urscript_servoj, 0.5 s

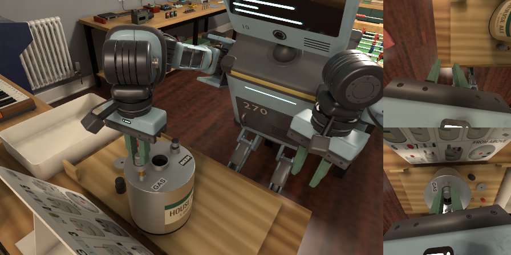R joints 141 10 -89 48 -79 106 -151, 636 -121 1066, 0 0 -100, 17 -99 0, 18. L joints 151 39 -92 100 -64 102 -132, 476 184 1076, 0 0 -100, -27 -96 -1, 30. Torso joints 340. Base. Camera 889 169 1432, -67 -43 -61, -57 82 5
servoj([2.4654, 0.1802, -1.5582, 0.8291, -1.3716, 1.8521, -2.6325]) # right
rq_move(214) # right
servoj([2.6411, 0.6769, -1.6107, 1.7430, -1.1235, 1.7802, -2.3122]) # left
rq_move(186) # left
set_torso([0.340])
set_base([0.000, 0.000, 0.0000])

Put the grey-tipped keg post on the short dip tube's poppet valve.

servoj([2.4314, 0.2273, -1.5947, 0.9409, -1.3593, 1.7843, -2.8244]) # right
rq_move(255) # right
servoj([2.6414, 0.6764, -1.6105, 1.7412, -1.1234, 1.7810, -2.3132]) # left
